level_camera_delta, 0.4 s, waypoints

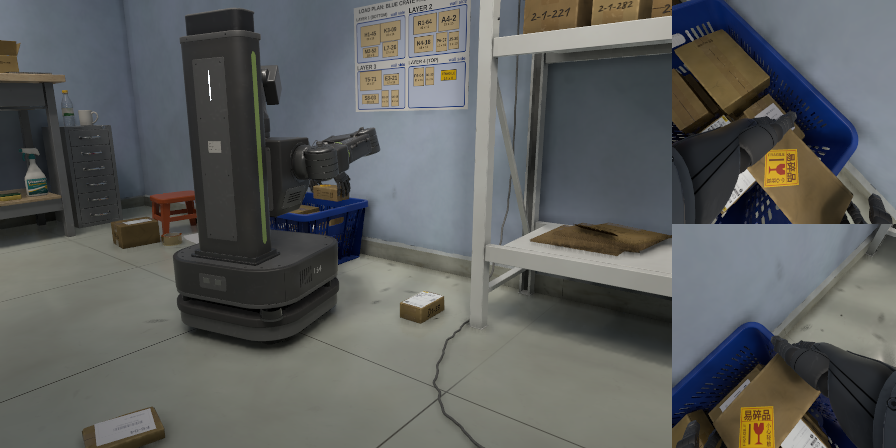R -12 314 2163, -35 64 69, 73 65 -23, 23, tips 58 73 73, 26 106 94, 5 112 100, -17 106 95, -38 90 82. L -52 313 2197, 72 63 -29, 29 -66 -70, 23, tips 57 -74 72, 26 -106 94, 5 -113 100, -17 -106 95, -38 -89 83. Base. Camera 673, -1 22 97, 100 3 0

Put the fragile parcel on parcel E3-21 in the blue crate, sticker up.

R482498524502500502485t500500500i500493504m500499501r500497502l501493503 L491497518499500498485t500500500i499507505m500503502r500503503l501506503 B500500500
